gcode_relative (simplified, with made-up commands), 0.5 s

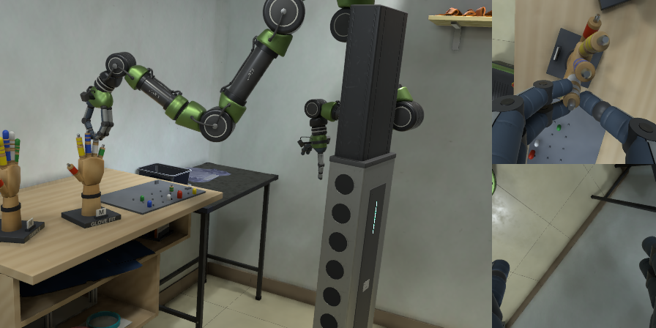R 208 -269 134, 33 -37 -87, 76 -43 48, 126, tips 0 -75 146, 12 74 147, -12 74 147. L 552 519 271, -4 14 -99, 98 22 -1, 5, tips 0 12 144, 12 -10 146, -12 -9 146. Base. Camera -730 1457 552, 58 -79 -22, -79 -60 7

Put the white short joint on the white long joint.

T1 G91 G1 X-0.8 Y-0.8 Z0.0
T2 G91 G1 X-0.1 Y-1.2 Z2.5 A0.0 B0.0 C0.0 S0.0
T2 M100 (thumb) 0.0 12.5 4.6
T2 M100 (index) 0.0 -9.5 4.4
T2 M100 (middle) 0.0 -7.5 2.8
